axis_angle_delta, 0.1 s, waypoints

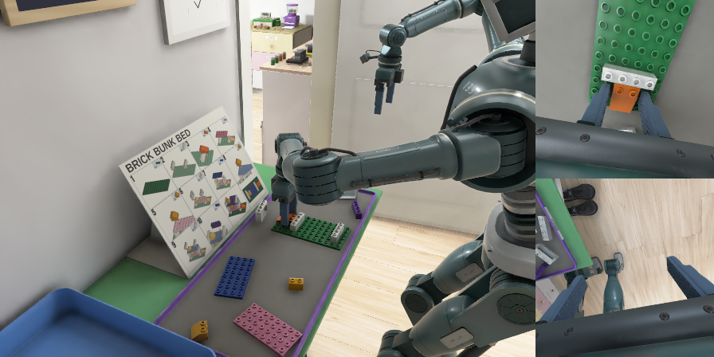R 380 -276 230, 0 0 -100, 0 -100 0, 110. L 483 166 33, -2 2 -100, -6 100 2, 40. Base. Camera 54 998 675, 45 -75 -49, -86 -51 -1

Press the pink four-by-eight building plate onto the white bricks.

right position: 0.0 0.0 0.0
left position: 0.0 0.1 1.6; rotation: -0.86 -0.14 0.49 0.3
base: 0.0 -0.1 0.0
